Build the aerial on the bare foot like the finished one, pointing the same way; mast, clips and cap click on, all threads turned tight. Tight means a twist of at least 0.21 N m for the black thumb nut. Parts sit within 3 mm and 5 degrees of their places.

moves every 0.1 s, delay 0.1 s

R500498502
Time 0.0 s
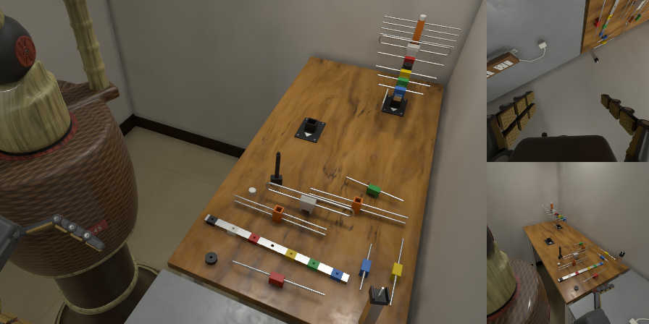C543 R437633329587539471545458579132e377502353

B499501500
B498505500
B496511500
B494518500
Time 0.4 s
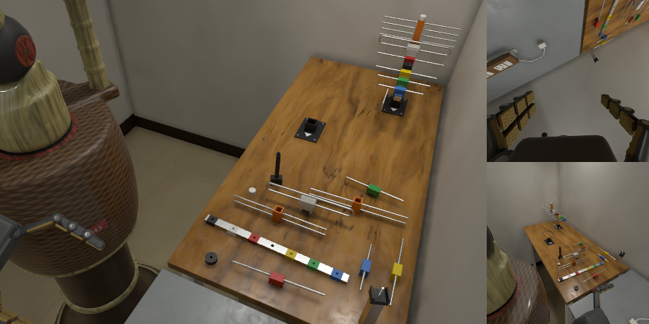C543 R437633329587539472545458579132e377502354

B491524500
B489530500
B486535500
B485539500
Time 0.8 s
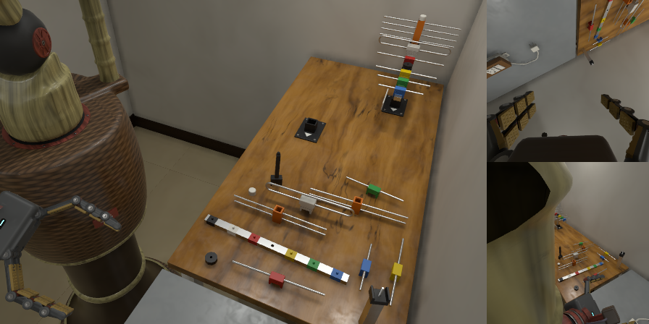C543 R443633340587540472545458579132e382502363

B483544500
B482548499
B480552499
B479555500
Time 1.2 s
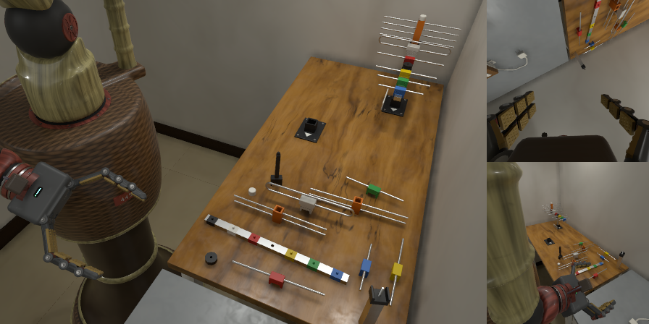C543 R451633357587539471545458579132e389502379

R500499501 B478558500
B477560500
B476561500
B476562500
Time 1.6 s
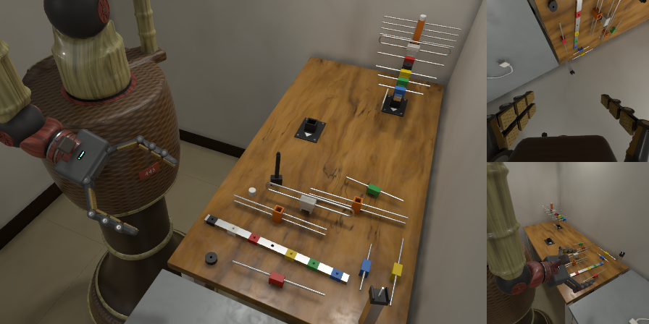C543 R461633379587540471545458579132e400502401

B476563500
B476563499
B476562500
B477560500
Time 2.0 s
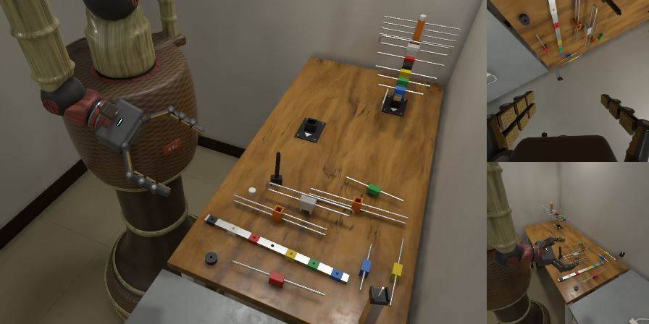C543 R473633403587540471545458579132e411502425

B478558500
B479555499
B480552499
B482548500
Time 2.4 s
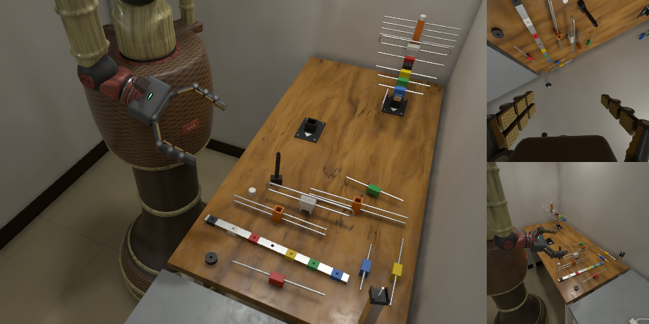C543 R483633425587540471545458579132e422502447

B483544500
B485539500
B487535500
B489529500
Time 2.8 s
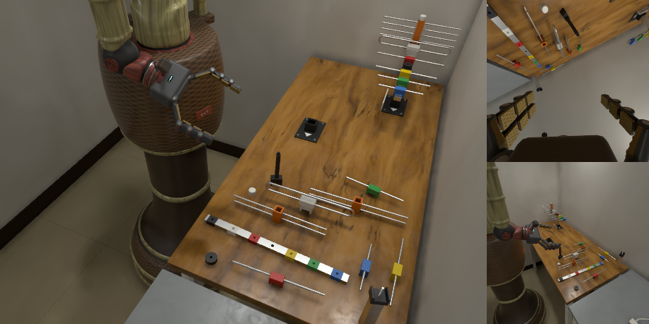C543 R491633442587540471545458579132e430502465

B491524500
B493518500
B496512500
B498505500
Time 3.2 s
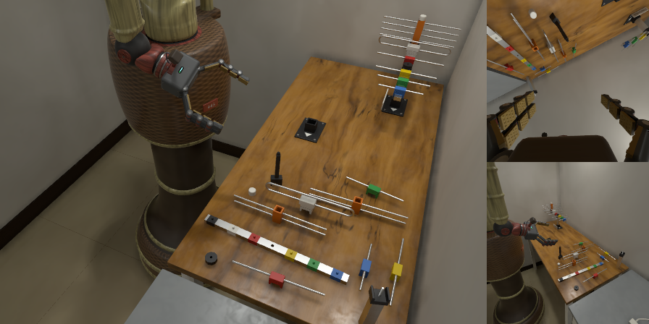C543 R496633451587540471545458579132e435502475

hold
hold
hold
hold
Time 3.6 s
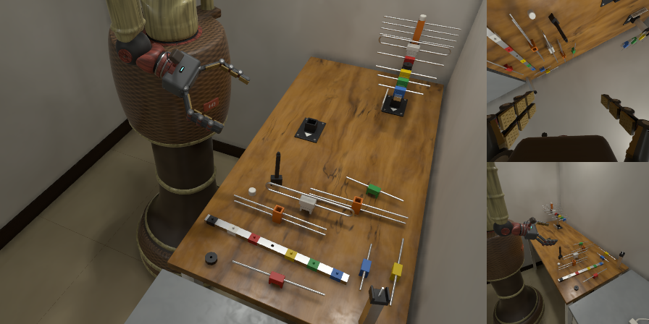C543 R496633451587540471545458579132e436502476

hold
hold
hold
hold
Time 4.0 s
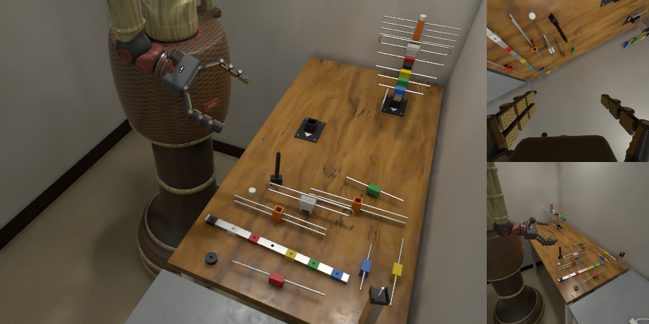C543 R496633451587540471545458579132e436502476

R503501496497497501460
R506504490492493503460
R512509481486488505460
R517512473480483507500
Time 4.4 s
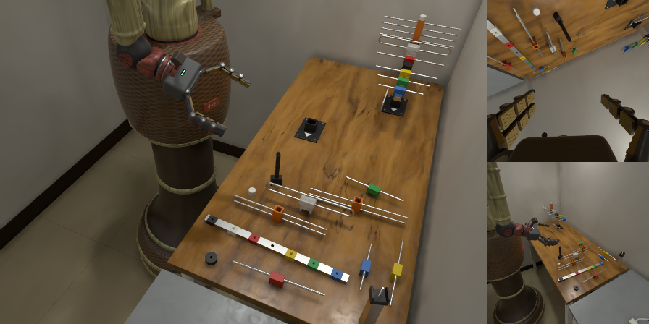C543 R497635448588540474541465584131e437503475

R521515466475479508460
R521516463471477509460
R521517464469477509460
R520515465468477509460
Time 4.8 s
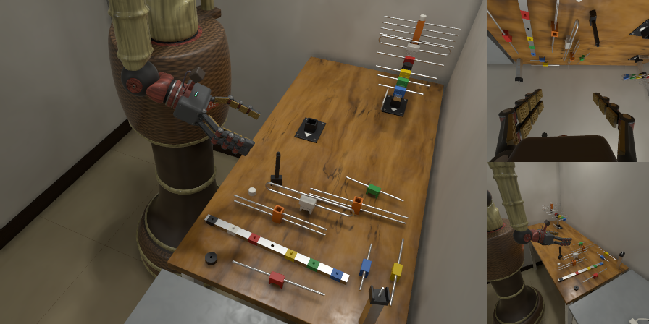C543 R506641434590542486515501599102e443509467

R520515466468477508460
R519514466467477508462
R519515467467477507500
R518514467467477507500
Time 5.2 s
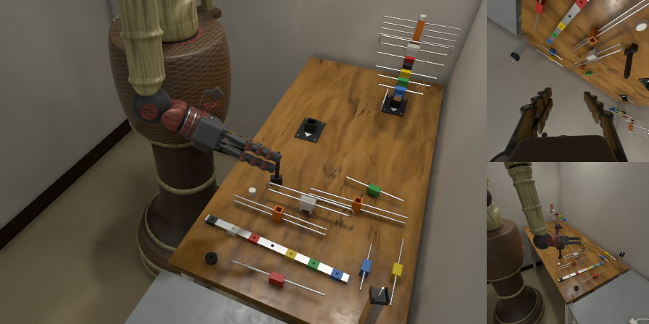C543 R514648420588547496481544588065e450517461

R518515468468476506500
R518514468468476506500
R519515469468476506500
R519514468467477506500
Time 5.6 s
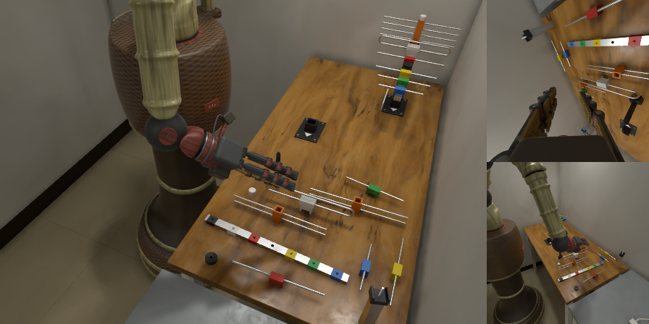C543 R522655406584554503452573549050e456525455

R518514468467476505500
R518513467467476505500
R518514466468476505500
R519514466468476505500
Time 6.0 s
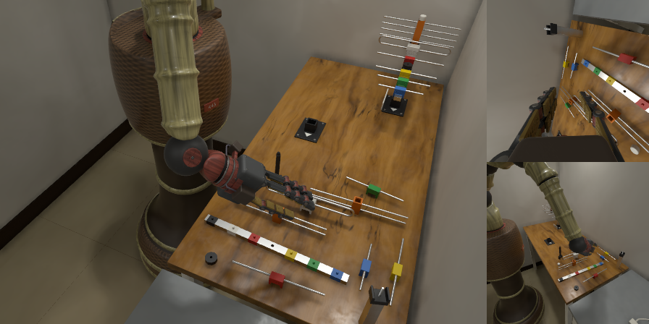C543 R529660395580560505440580502050e462533451

R520515466468475505500
R520515466467475505500
R520516464467476505500
R521516463467476505500
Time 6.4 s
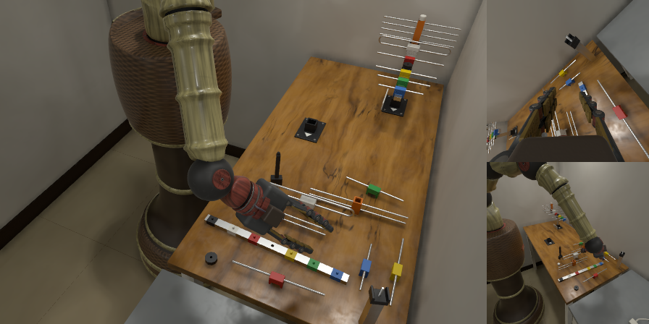C543 R538668378574568504447561442050e469543447

R522517461468476505500
R523517460468476505500
R522517460470478504500
R520515464474481504500
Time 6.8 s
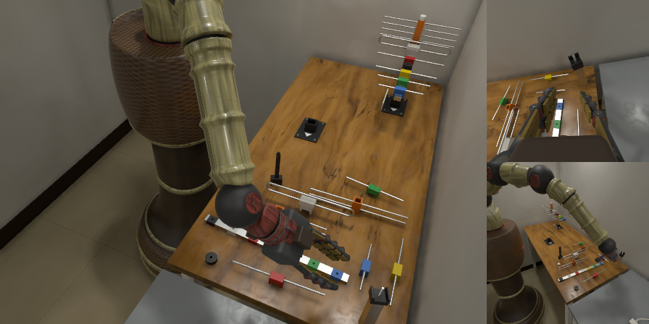C543 R547675362569572497471525408050e475557443

R515511473480487503500
R510506483487493502500
R504501493493497500500
hold
